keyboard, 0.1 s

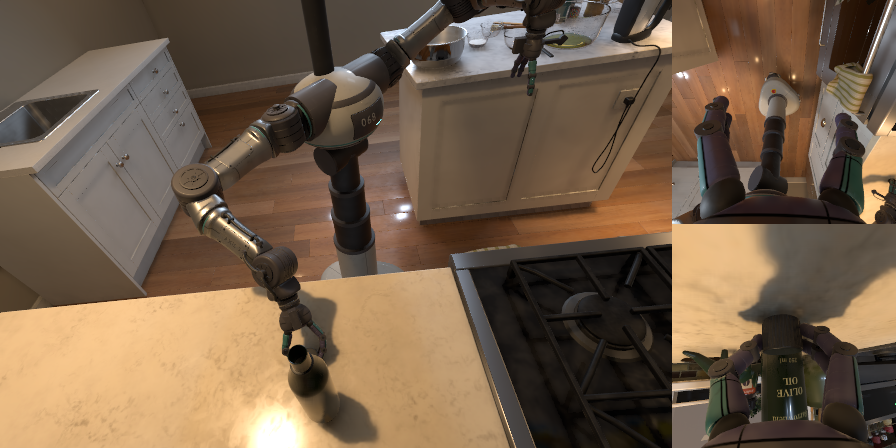R -126 577 256, 25 74 -62, 93 0 38, 26, tips 0 -20 96, 8 17 97, -8 16 97. L 387 380 791, 0 100 0, -6 0 -100, 83, tips 0 50 96, 8 -49 97, -8 -49 97. Camera 1513, -10 70 71, 99 14 0

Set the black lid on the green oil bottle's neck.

R> r15 x15
